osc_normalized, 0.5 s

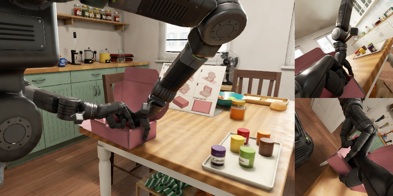R 410 -85 26, 18 -1 -98, -11 99 -3, 7, tips 15 35 124, 21 58 125, 4 56 125, -12 53 121, -28 55 109. L 363 -72 81, 53 -40 -75, -60 46 -66, 0, tips 21 -44 80, 17 -50 125, 6 -44 75, -10 -40 66, -22 -39 60. Base. Camera -186 -553 353, 78 58 -22, 60 -80 1

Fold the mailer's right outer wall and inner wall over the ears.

[0.007, -0.002, 0.010, 0.000, 0.000, 0.000, 0.75, -0.005, -0.043, 0.009, 0.000, 0.022, 0.008, 0.000, 0.021, 0.003, 0.000, 0.018, 0.000, 0.001, 0.020, 0.000, 0.004, -0.005, 0.096, 0.000, 0.000, 0.000, 1.00, 0.000, 0.000, 0.000, 0.003, 0.019, -0.007, 0.000, 0.000, 0.000, 0.000, 0.000, 0.000, 0.000, 0.000, 0.000, 0.000, 0.000, 0.000]
